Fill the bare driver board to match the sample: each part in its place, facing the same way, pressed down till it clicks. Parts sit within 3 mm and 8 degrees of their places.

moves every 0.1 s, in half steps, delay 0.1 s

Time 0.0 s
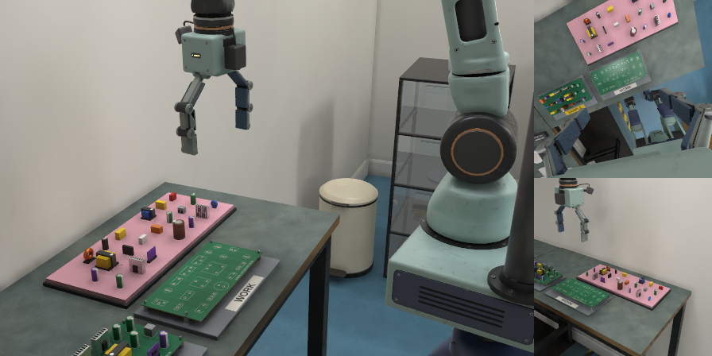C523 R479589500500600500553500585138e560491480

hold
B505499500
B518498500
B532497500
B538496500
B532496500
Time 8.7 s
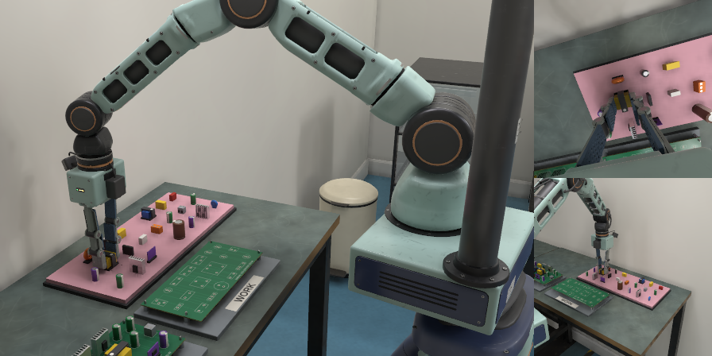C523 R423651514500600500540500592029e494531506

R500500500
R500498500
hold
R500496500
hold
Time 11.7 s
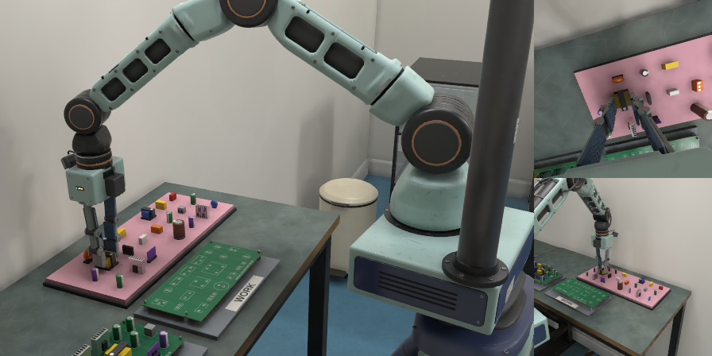C523 R423651514501600500540499592029e495531505

R498500500500500502515
R498502500502500502510
R498502500500500502500
hold
hold
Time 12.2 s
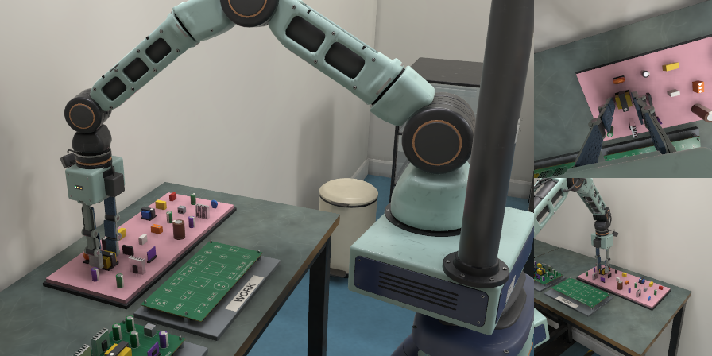C523 R422650514500600500540500592039e495531506

hold
hold
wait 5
R500504500
R500506500
R500508500
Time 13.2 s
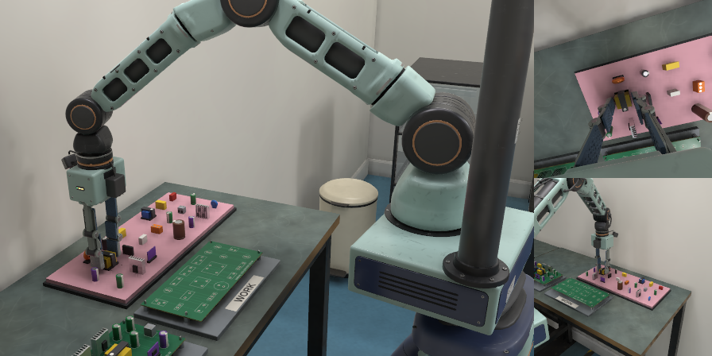C523 R422651514500600500540500592039e495531506

R500508500
hold
R498502500
R500502500500500500461
hold
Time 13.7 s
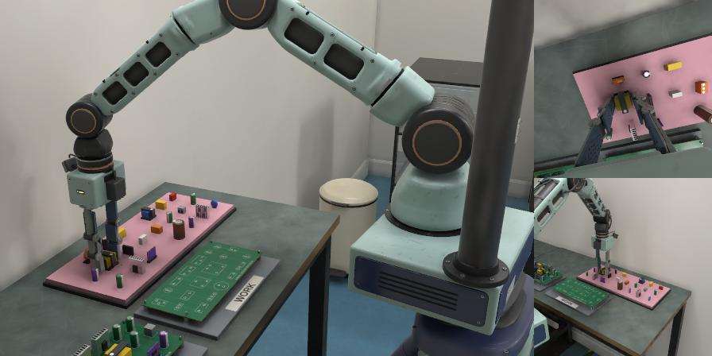C523 R422653514500600500540500592039e494532506

hold
hold
hold
hold
hold
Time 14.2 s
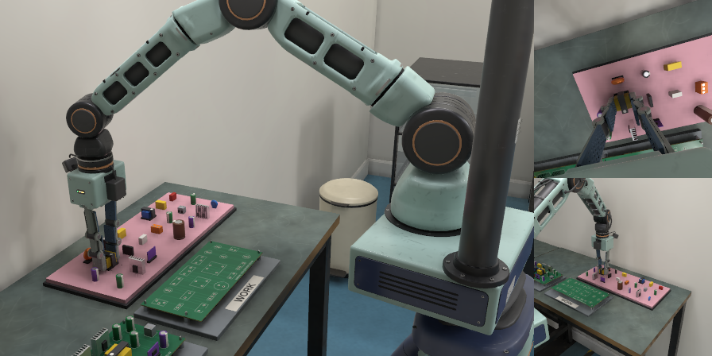C523 R422653514500600500540500592029e494532506

hold
hold
hold
R498498500
R498494500
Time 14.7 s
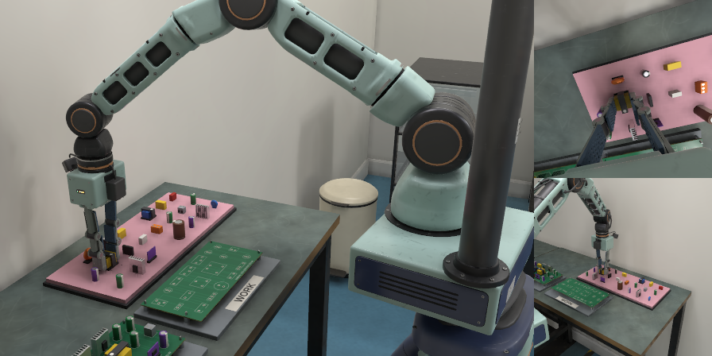C523 R423652514500600500540500592029e494532506

R498488500
R498484500
R498478500
R498474500
R498470500
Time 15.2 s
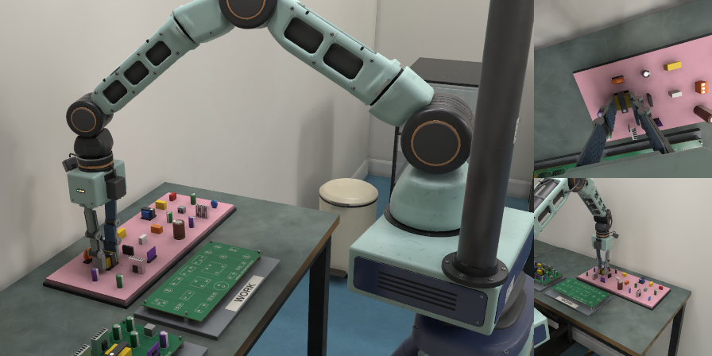C523 R423652514501600500540500592029e495531506

R498464498
R500460500
R500456500
hold
hold
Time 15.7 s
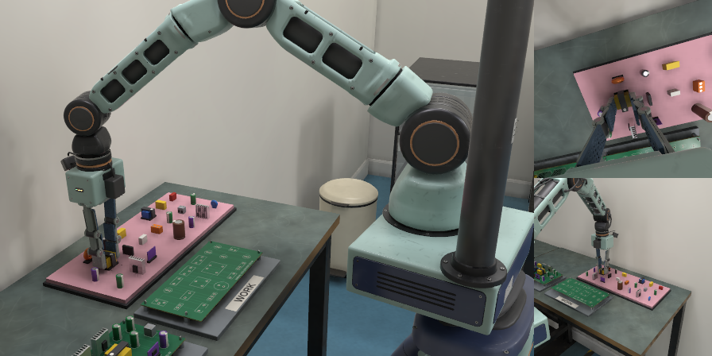C523 R423651514501600500540499592029e495530505

R498468500
hold
R498472500
R498484500
R498496500500500502516
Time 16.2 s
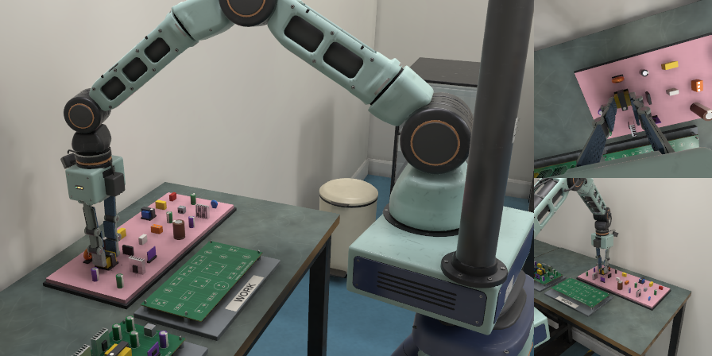C523 R423650514501600500540499592029e495530506

R498498500
hold
hold
hold
R504500500
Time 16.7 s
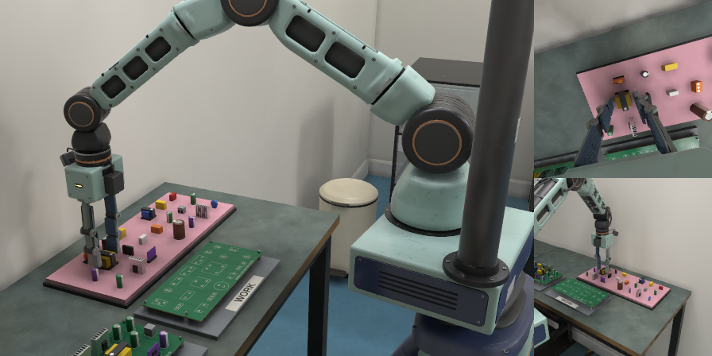C523 R422650514500600500540500592045e495530505

R502494500
R500484500
R500478500500498500500
R502480500500496500500
R502488500500492500500
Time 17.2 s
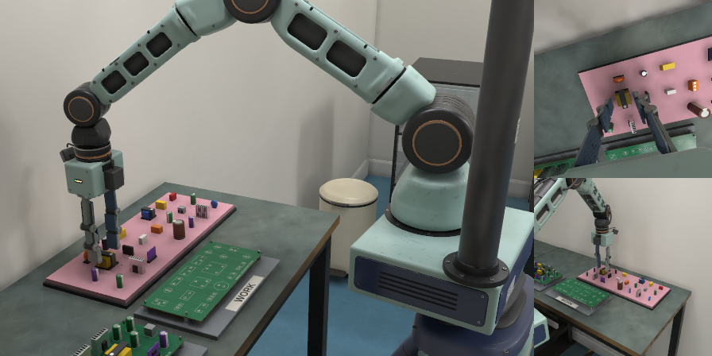C523 R422647514500600500539500592045e496529505

R500494500500476500500
R500498500500454500500
R500500500500432500500
R500502500500418498500
R498500502500412500500
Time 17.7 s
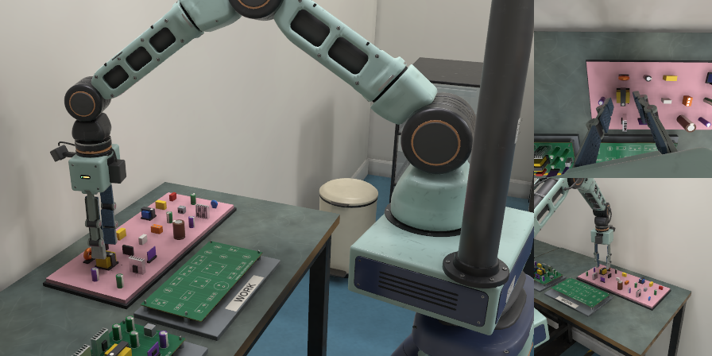C523 R422645514500600500499500600045e497529509

R500500500500408500500
R502500500502410500500
R500500500502412500500
R498500500500418500500
R498500500500432500500
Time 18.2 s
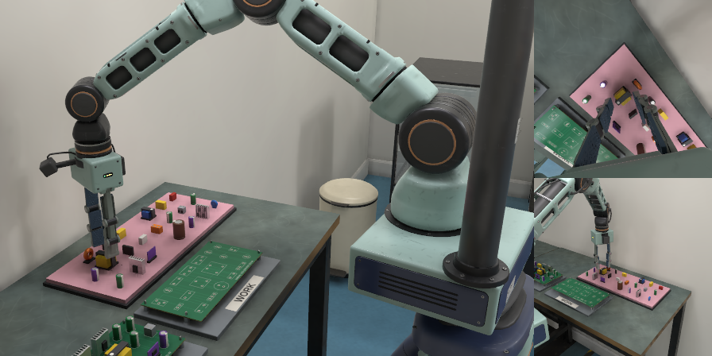C523 R422645514500600500429500571045e498530514

R500500502500456500500
R502500500500478498500
R502500500500492498500
R500500498500498500500
hold
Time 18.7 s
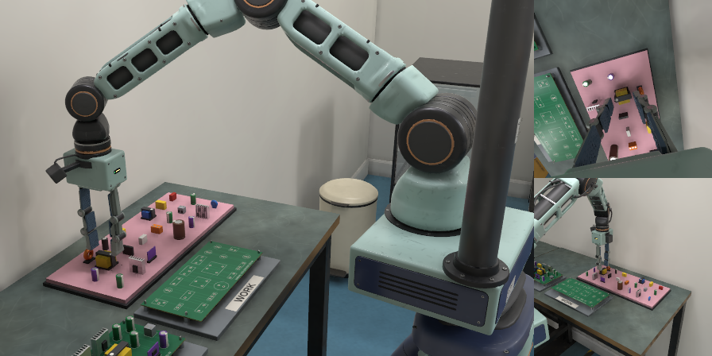C523 R422645514500600500408500540045e499532517

hold
R498508500
R498516500
R500524500
R500526500
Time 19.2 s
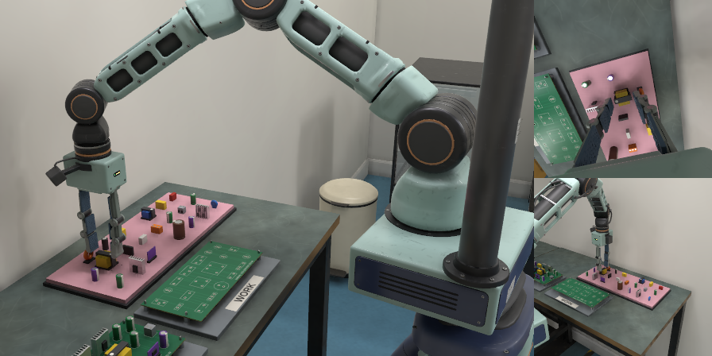C523 R422647514500600500408500540045e498533517

R500522500
R500514500
R500506500
hold
hold
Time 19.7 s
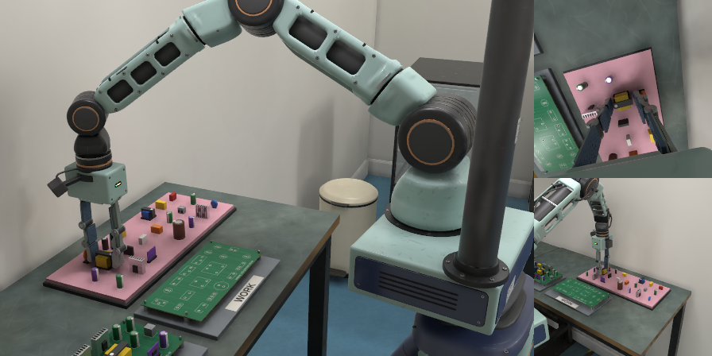C523 R422652514500600500408500540045e497535518

R500500500500500500460
R500500500500500500460
R500500500500500500460
R498500502500500502462
hold
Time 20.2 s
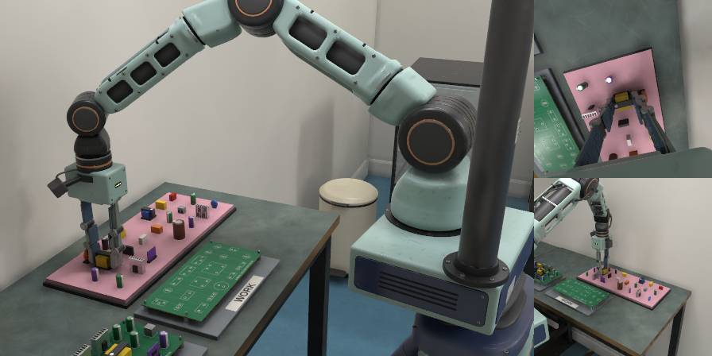C523 R422652514500600500408500540038e497535518

hold
hold
hold
R500498500500500504500
R502496500501500508500
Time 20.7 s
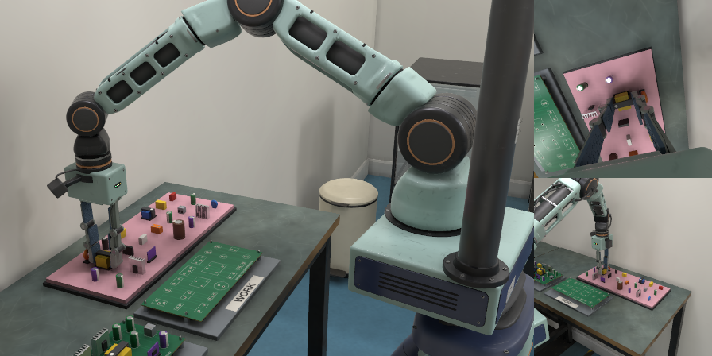C523 R422652514501600501408500540037e497535517

R504496500503500510500
R506494497505500510500
R506492497505500510500
R508492497507500509500
R508490497507500509500
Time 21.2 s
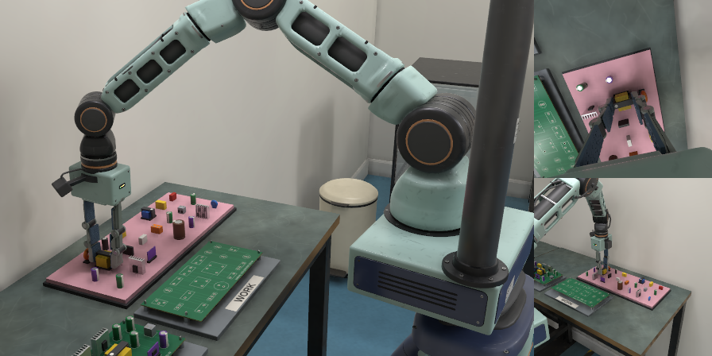C523 R422652514496600501408496540038e499532518

R510490497507500509500
R510490495505500508500
R510490495505500506500
hold
hold
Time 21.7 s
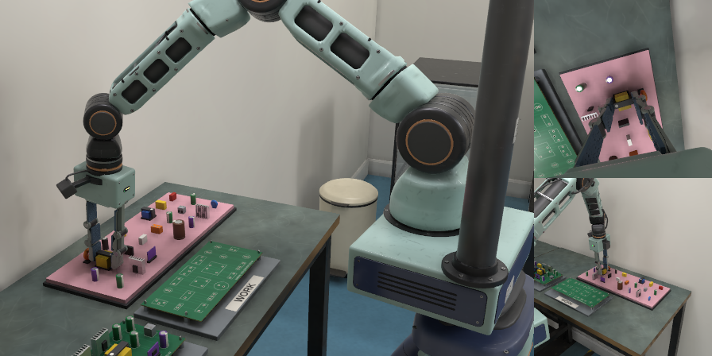C523 R423651514490599504409489540038e501528516

hold
R511488495500498504500
R515486494
R517484492501498506500
R519482492
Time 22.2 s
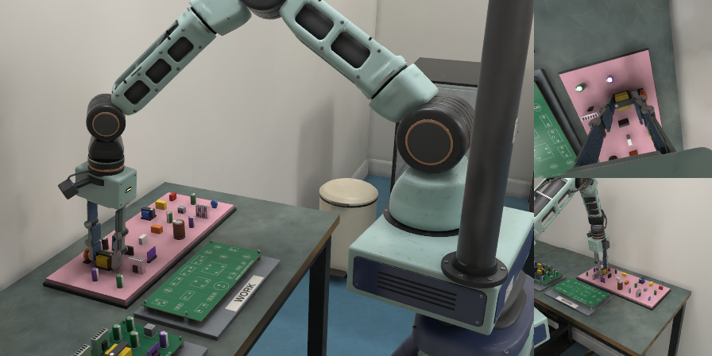C523 R423651513489599506409487540039e501527515

R523480489500500504500
R523482489
R523484487
hold
hold
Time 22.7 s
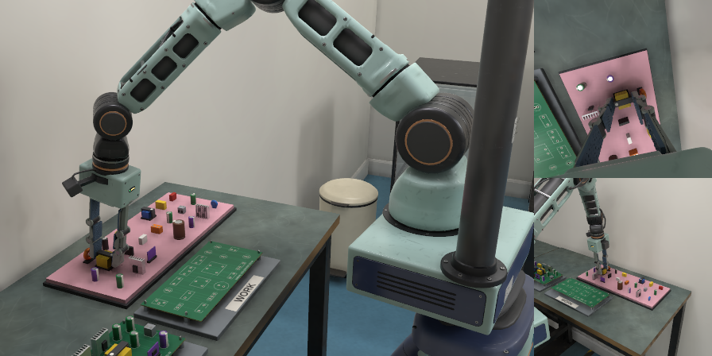C523 R423650514485599507410484539039e503524514

hold
hold
hold
hold
R523490487500500500500
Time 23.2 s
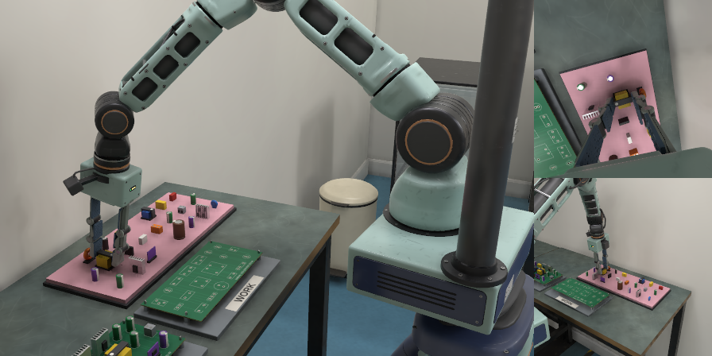C523 R424650514485599507410483540038e503524513

R525492489498500502500
R527494487
R527496487500500498500
R527498487
R529500487498498498500
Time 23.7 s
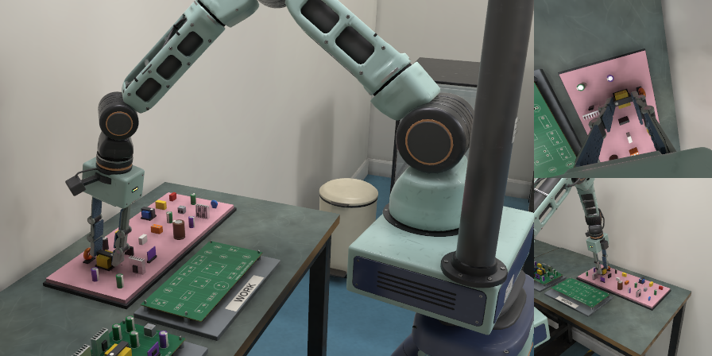C523 R424649513482598508411480540038e504522512

R529502487
hold
R529502485500500496500
hold
hold
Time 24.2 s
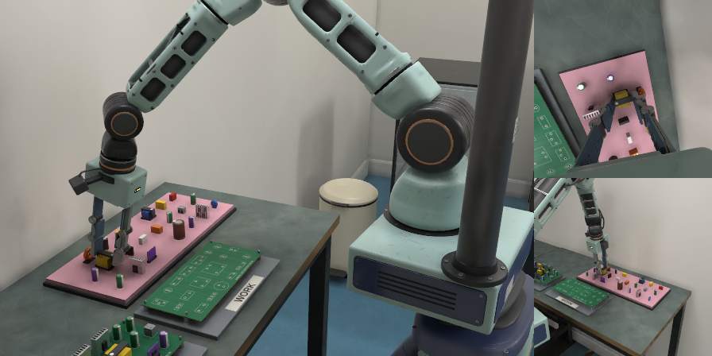C523 R424649513480598509411478540038e504521512

R529502487496498496500
hold
hold
R529504485500500496500
hold
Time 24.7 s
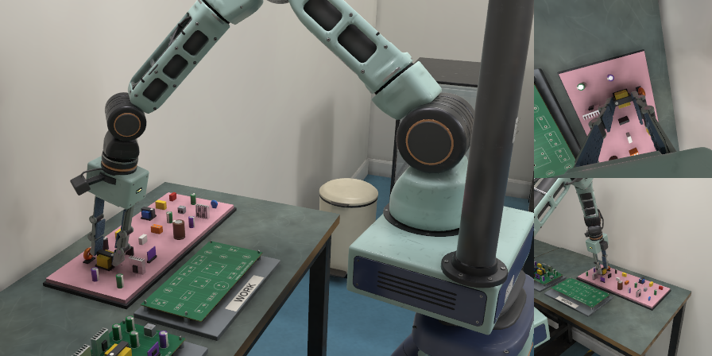C523 R424649513478597508411476540038e505521511

R529504485
R529504485499500494500
hold
R529504485498498496500
hold
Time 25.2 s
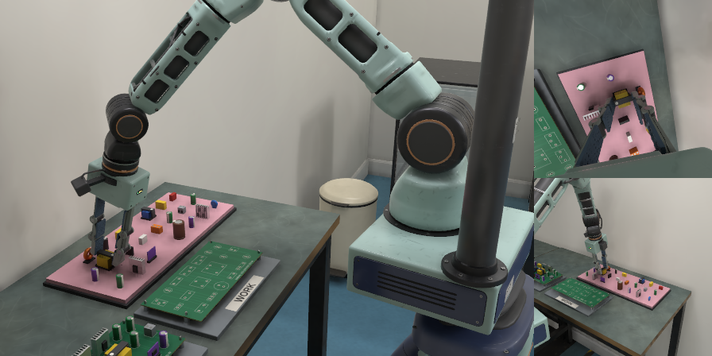C523 R424649513477597510412475540038e505520511

R529504485
R529504485499500494500
hold
R529504485501500494500
hold
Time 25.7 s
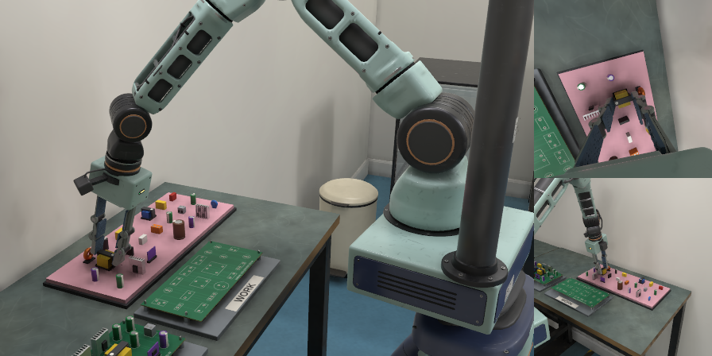C523 R424649513476596511412473539038e505519509

R529506485498498496500
R529506485
hold
hold
R521504490500500496500
